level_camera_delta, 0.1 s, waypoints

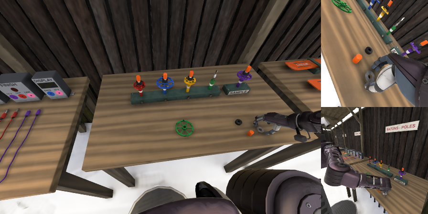R 471 537 294, 0 100 0, -55 0 84, 42, tips 13 12 105, 20 66 105, 5 66 105, -8 34 55, -18 33 50. Base. Camera 558, 0 79 62, 100 0 0

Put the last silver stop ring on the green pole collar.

R501507500501501500496t500503500i500497500m500497500r500500500l500500499 B500500500
